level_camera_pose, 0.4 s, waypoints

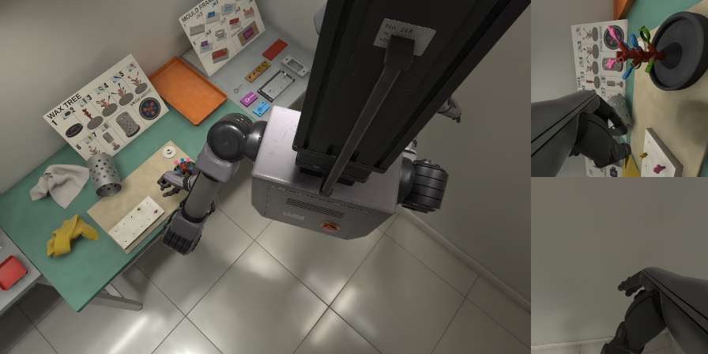R 718 1159 767, 3 100 6, 95 -4 32, 96, tips 15 -12 123, 26 105 124, 5 106 125, -16 106 122, -40 102 103. L -349 1323 498, -68 63 -39, 55 8 -83, 6, tips 15 -32 125, 22 -61 126, 5 -44 74, -11 -40 66, -27 -38 59. Base. Camera 1432, 4 92 39, 100 -4 0
R680790442503600506595496532096t500500500i500500500m500500500r500500500l500500500 L413831374432563461555508417006t500500500i500500500m500500500r500500500l500500500 B500500500

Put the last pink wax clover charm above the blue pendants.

L405837362442566452579529446006m500500499
